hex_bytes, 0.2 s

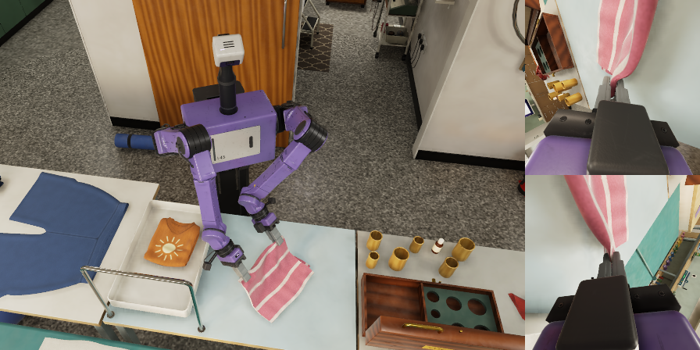R -46 1306 707, 51 76 -40, 60 -65 -47, 5. L 75 1306 861, 51 76 -40, -60 65 47, 11. Base. Camera 2215, 1 73 68, 100 -1 0

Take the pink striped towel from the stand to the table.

8006EE8067A87F2807F1E7FF91380A8528037FCEA5800800800
